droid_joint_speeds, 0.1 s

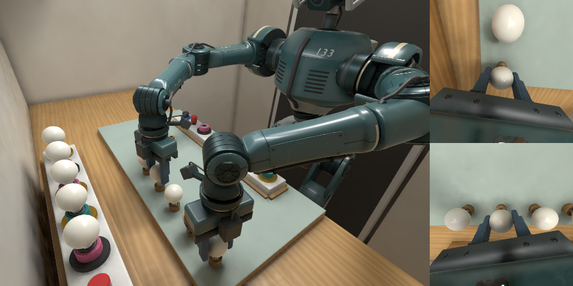R joints 89 4 -98 46 -86 84 -150, 596 -48 895, 0 -1 -100, -21 98 -1, 44. L joints 96 25 -112 60 -75 76 -66, 597 207 893, 0 0 -100, -99 13 0, 44. Torso joints 369. Base. Camera 775 403 1287, -54 -66 -52, -80 60 5

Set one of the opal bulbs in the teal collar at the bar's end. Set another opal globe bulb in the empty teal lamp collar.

[0.25, 0.36, 0.08, 0.73, 0.06, 0.18, 0.32, 0.63, 0.26, 0.13, 0.05, 0.34, 0.03, 0.19, 0.23, 0.63, -0.001, 0.000, 0.000, 0.00]
